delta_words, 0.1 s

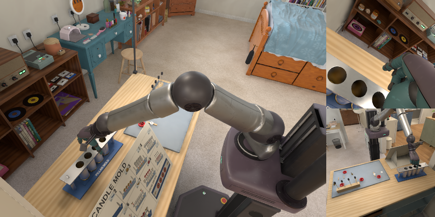R -265 732 485, 0 100 1, -90 0 43, 71, tips 15 -12 123, 15 103 124, 6 44 74, -10 40 66, -22 39 59. Base. Camera 891, 5 70 72, 100 -8 0

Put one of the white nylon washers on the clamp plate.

R right 19 up 1 away 15 ccw 1 close 15t500515501i500491501m500500500r500500500l500500500 B500500500
